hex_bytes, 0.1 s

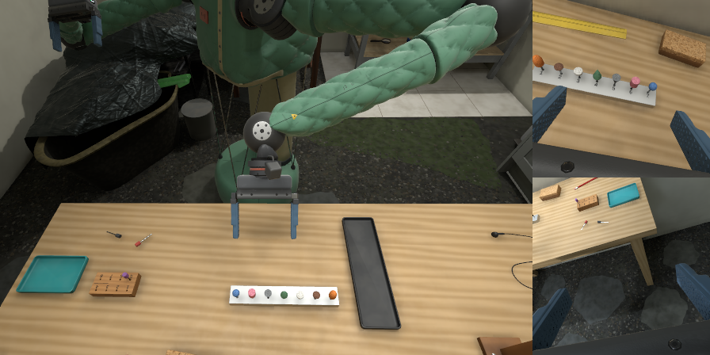R -528 345 775, 6 67 -74, -99 10 1, 110. L -16 529 288, -1 67 -75, -100 0 2, 110. Camera 1473, -2 77 64, 100 2 0

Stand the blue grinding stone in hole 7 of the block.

done
